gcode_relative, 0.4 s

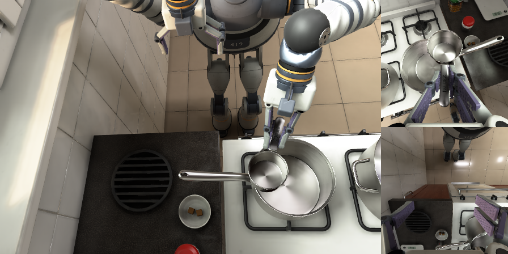R 323 -118 242, 0 0 -100, 0 100 0, 120. L 544 59 205, 44 -14 -89, -30 -95 0, 17. Camera 776 -38 782, -41 -14 -90, -2 99 -14

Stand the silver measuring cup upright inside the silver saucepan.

T2 G91 G1 X22.4 Y30.2 Z-9.0 A-0.3 B0.1 C14.2 S0.0
